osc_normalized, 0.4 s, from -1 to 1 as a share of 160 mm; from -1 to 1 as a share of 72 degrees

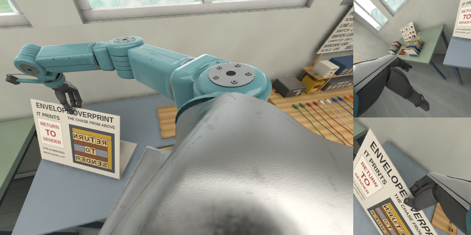R 581 -296 254, -17 39 -91, 36 -83 -42, 3, tips 20 37 124, 22 57 125, 5 52 124. L 406 310 380, 0 0 -100, -100 0 0, 96, tips 15 12 123, 21 -106 124, 4 -106 125. Base. Head -70 51. Camera 48 -71 686, 22 -60 -77, -94 -34 0

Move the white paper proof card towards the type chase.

[0.000, 0.000, 0.000, 0.000, 0.000, 0.000, 0.24, -0.026, -0.108, -0.001, 0.006, 0.065, -0.001, 0.008, 0.088, 0.005, 0.000, 0.000, 0.000, 0.000, 0.000, 0.000, -1.00, 0.000, 0.000, 0.000, 0.000, 0.000, 0.000, 0.000, 0.000, 0.000, 0.000, 0.000, 0.000, 0.000, 0.000]
